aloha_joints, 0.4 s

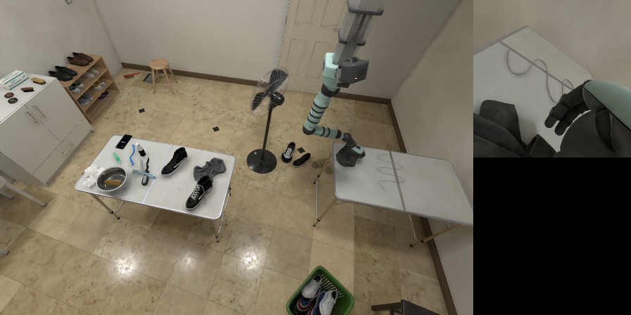R joints -104 -12 97 21 -36 2, -30 429 70, 3 21 -98, 15 97 21, 43, tips 15 18 125, 23 76 125, 5 75 125, -11 40 66, -27 37 59. Torso joints 345. Base. Camera 1332 -313 1563, -58 -13 -80, -24 97 1
[-1.810, -0.203, 1.685, 0.364, -0.630, 0.041, 0.44, 0.015, 0.018, 0.125, 0.023, 0.076, 0.125, 0.005, 0.075, 0.125, -0.011, 0.040, 0.066, -0.027, 0.037, 0.059, 0.345, 0.000, 0.000, 0.000]

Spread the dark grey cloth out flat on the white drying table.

[-1.769, -0.152, 1.691, 0.333, -0.824, 0.019, 0.29, 0.015, 0.025, 0.125, 0.023, 0.067, 0.125, 0.005, 0.067, 0.125, -0.011, 0.040, 0.066, -0.027, 0.038, 0.059, 0.345, 0.000, 0.000, 0.000]
